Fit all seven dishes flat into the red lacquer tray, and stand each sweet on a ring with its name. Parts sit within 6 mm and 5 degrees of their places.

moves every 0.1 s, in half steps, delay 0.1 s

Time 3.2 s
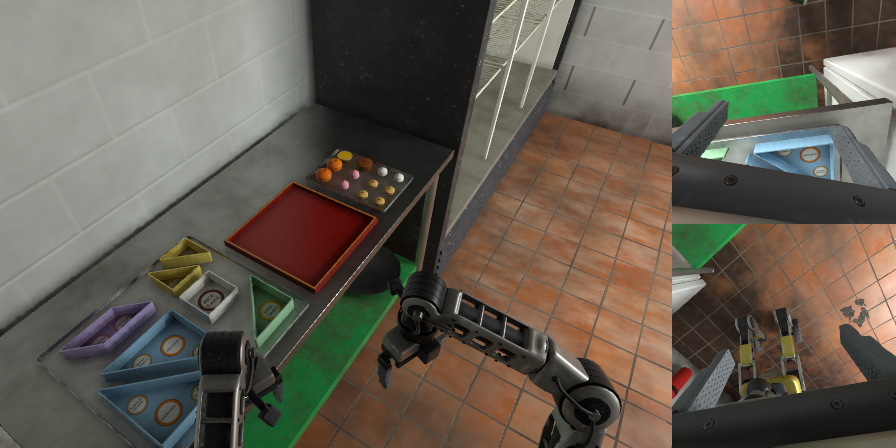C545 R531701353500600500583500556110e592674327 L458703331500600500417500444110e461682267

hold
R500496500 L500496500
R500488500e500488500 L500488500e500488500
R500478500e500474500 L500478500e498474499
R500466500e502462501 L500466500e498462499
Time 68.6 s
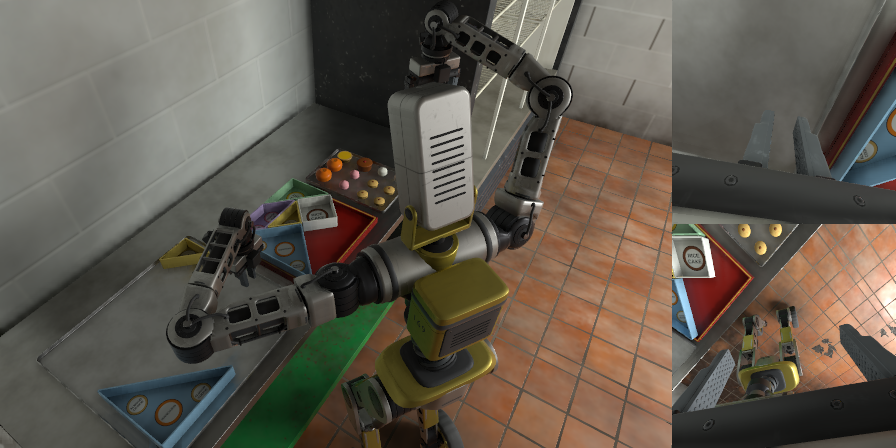C545 R556655505500600500591500541110e612628469 L436742435500600500546500589022e428694366

L438500407500470500500e554488411
L440500408499472502500
L440500408499472502500
L441500407500472500500
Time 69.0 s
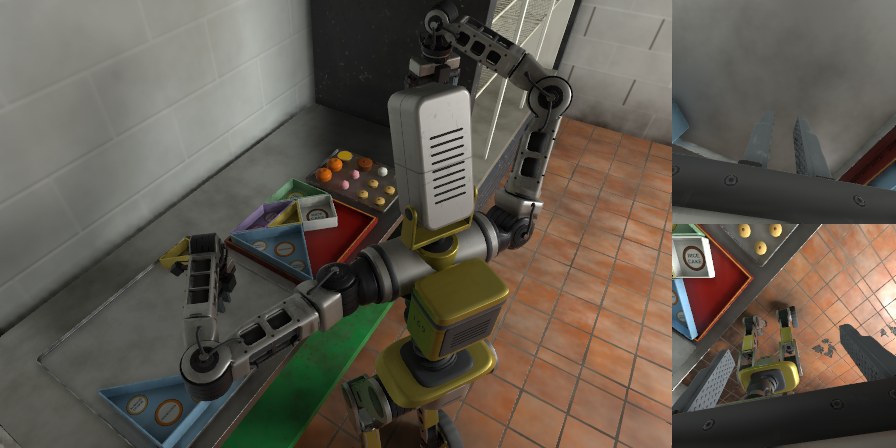C545 R556655505500600500591500541110e612628469 L423742415500600500526500597022e439691347

L441500407500472500500e550496450
L441502407500470500500
L441504407500470500500
L442510405497472500500
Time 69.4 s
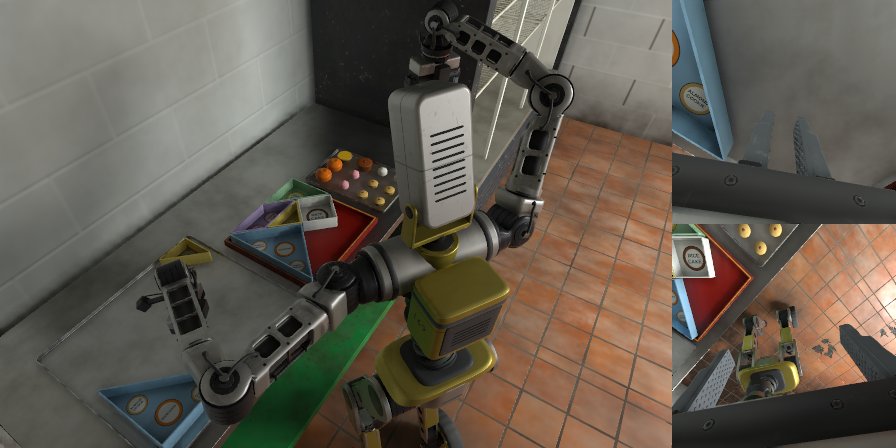C545 R556655505500600500591500541110e612627469 L409743392500600501501499600022e452689334

L445514409497472500500e524500483
L451516421499476502500e519504487
L462516439499482502500e510506493
L476510461499488502500e505502496
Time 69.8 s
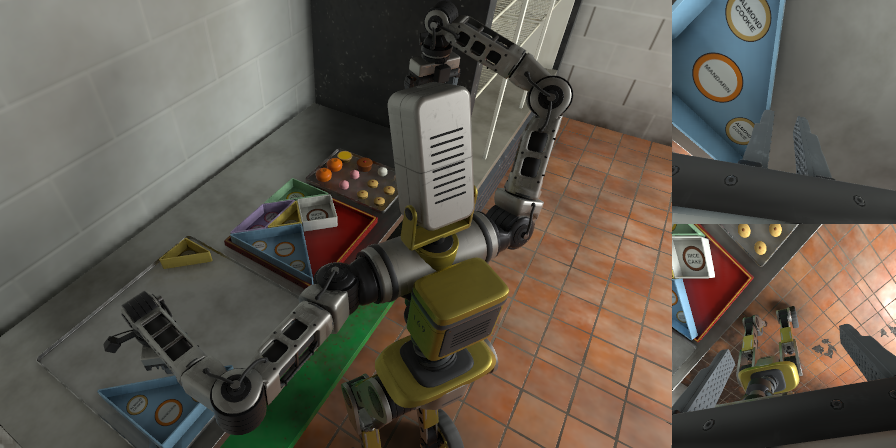C545 R556655505500600500591500541110e612628469 L400745377500600500485500599022e456689332

L488508482500494500500e500500500
L496504495
hold
L500500500
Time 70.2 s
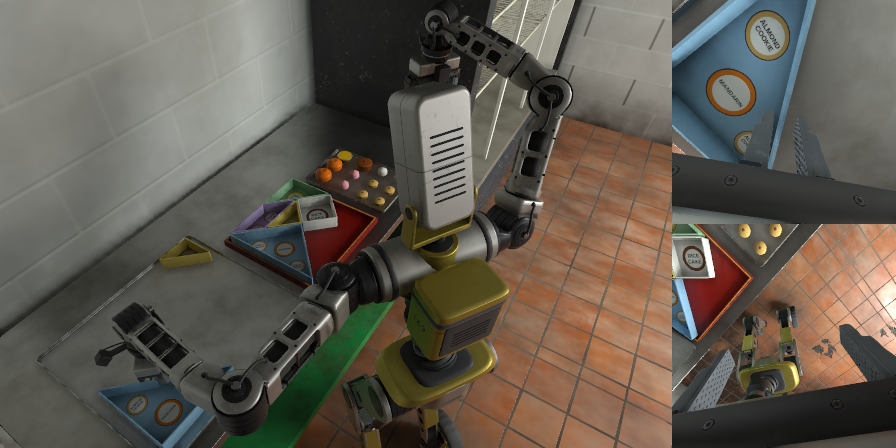C545 R556655505500600500591500541110e612628469 L398747373500600500481500598022e456689331

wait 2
L500510500
L500522500
L499528502
L499528502
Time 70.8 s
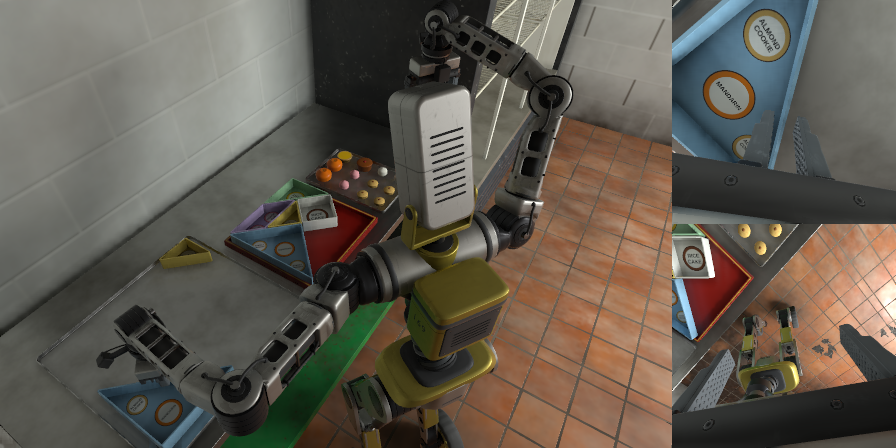C545 R556655505500600500591500541110e612628469 L398751373500600500481500598022e456689331

L500522500
L500516500
hold
hold
